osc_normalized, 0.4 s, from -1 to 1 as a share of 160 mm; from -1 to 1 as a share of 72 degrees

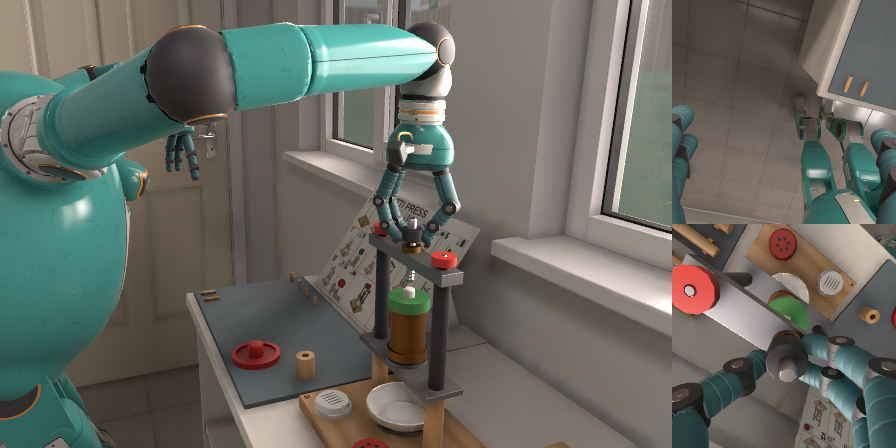R 401 -551 313, -1 1 -100, -46 89 1, 19, tips 0 -18 144, 12 21 146, -12 16 146. L 358 235 287, 0 0 -100, 0 -100 0, 126, tips 0 75 145, 12 -74 147, -12 -74 147. Base. Camera -101 -1084 521, 55 79 -27, 82 -57 1

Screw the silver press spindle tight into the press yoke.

[-0.012, 0.001, -0.008, -0.010, -0.002, -0.658, 0.93, 0.000, 0.000, 0.000, 0.000, 0.000, 0.000, 0.000, 0.000, 0.000, 0.000, 0.000, 0.000, 0.000, 0.000, 0.000, -1.00, 0.000, 0.000, 0.000, 0.000, 0.000, 0.000, 0.000, 0.000, 0.000, 0.000, 0.000, 0.000]
